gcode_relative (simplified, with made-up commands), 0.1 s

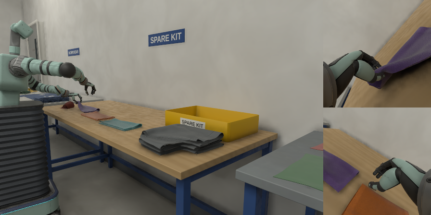R 503 -117 168, 9 36 -93, 98 11 13, 21, tips 13 23 104, 18 56 105, 4 56 105. L 502 191 65, 45 -2 -89, -89 5 -45, 13, tips 13 -27 104, 18 -52 105, 3 -52 105. Base. Camera -74 -1925 349, 56 81 -16, 82 -57 0

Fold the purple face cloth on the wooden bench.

T1 G91 G1 X0.0 Y0.0 Z0.0 A0.0 B0.0 C0.0 S21.0
T2 G91 G1 X0.0 Y0.0 Z0.0 A0.0 B0.0 C0.0 S16.4
T2 M100 (index) 0.4 1.4 -0.1
